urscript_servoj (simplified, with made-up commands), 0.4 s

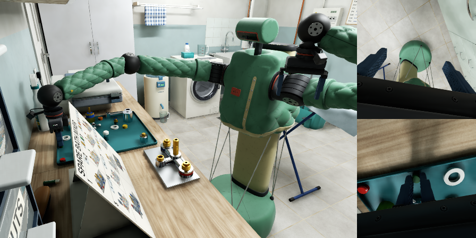R joints 100 32 -108 59 -76 83 -139, 1018 -329 889, 0 0 -100, -29 -96 0, 14. L joints 131 78 -90 136 -54 110 -85, 416 361 1157, -1 0 -100, 50 -86 0, 110. Torso joints 528. Base. Camera 1226 622 1384, -63 -66 -41, -73 68 2
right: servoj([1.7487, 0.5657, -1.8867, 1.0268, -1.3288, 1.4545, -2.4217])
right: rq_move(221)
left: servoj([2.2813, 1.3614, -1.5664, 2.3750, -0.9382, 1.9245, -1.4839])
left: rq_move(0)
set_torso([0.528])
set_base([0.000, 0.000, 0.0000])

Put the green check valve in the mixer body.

right: servoj([1.7898, 0.5758, -1.8727, 1.0593, -1.3239, 1.4960, -2.3985])
right: rq_move(255)
left: servoj([2.2818, 1.3623, -1.5660, 2.3757, -0.9378, 1.9248, -1.4840])
set_base([0.000, 0.000, 0.0003])
